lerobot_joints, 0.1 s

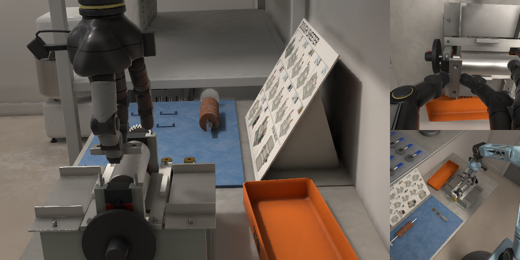R joints 50 41 29 91 -23 54 -107, 687 -369 220, 1 0 -100, -6 100 0, 14, tips 0 -20 176, 30 94 177, 0 17 179, -30 94 176. Torso joints 540. Camera 892 -1083 503, -12 93 -35, 99 11 -4
{"j1.pos": 50.4, "j2.pos": 40.7, "j3.pos": 29.1, "j4.pos": 91.1, "j5.pos": -22.6, "j6.pos": 53.7, "j7.pos": -107.4, "grip.pos": 9, "thumb_x.pos": 0.0, "thumb_y.pos": -20.5, "thumb_z.pos": 175.7, "index_x.pos": 30.3, "index_y.pos": 94.4, "index_z.pos": 176.7, "middle_x.pos": 0.0, "middle_y.pos": 16.7, "middle_z.pos": 178.5, "ring_x.pos": -30.3, "ring_y.pos": 93.9, "ring_z.pos": 175.9, "t1.pos": 540.4}

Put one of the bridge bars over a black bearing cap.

{"j1.pos": 50.5, "j2.pos": 40.9, "j3.pos": 29.2, "j4.pos": 91.2, "j5.pos": -22.9, "j6.pos": 53.6, "j7.pos": -108.0, "grip.pos": 0, "thumb_x.pos": 0.0, "thumb_y.pos": -6.3, "thumb_z.pos": 170.3, "index_x.pos": 30.3, "index_y.pos": 94.4, "index_z.pos": 176.8, "middle_x.pos": 0.0, "middle_y.pos": -6.2, "middle_z.pos": 168.6, "ring_x.pos": -30.3, "ring_y.pos": 94.0, "ring_z.pos": 175.8, "t1.pos": 540.4}
